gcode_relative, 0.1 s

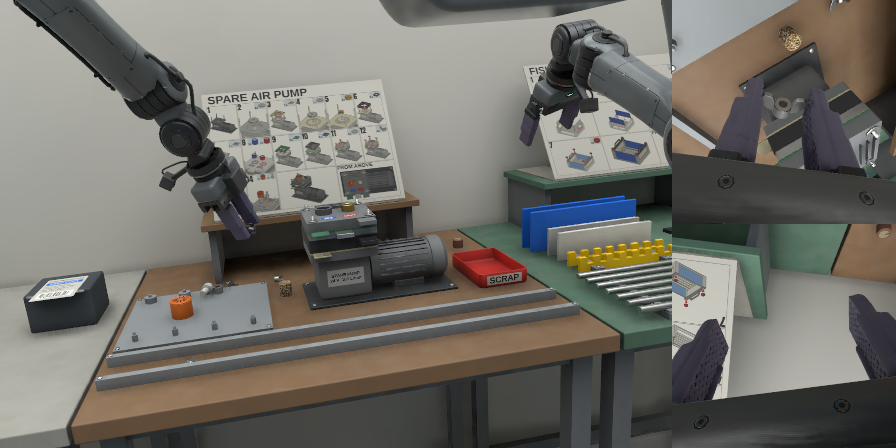R 416 -288 1135, 60 -8 -79, -17 96 -23, 94. L 347 351 1027, 27 -36 -89, 77 -47 43, 33. Base. Camera -669 340 1268, 96 -15 -24, -17 -98 -9

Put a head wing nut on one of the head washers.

T2 G91 G1 X5.7 Y-20.0 Z13.2 A2.2 B-5.9 C-4.1 S24.8
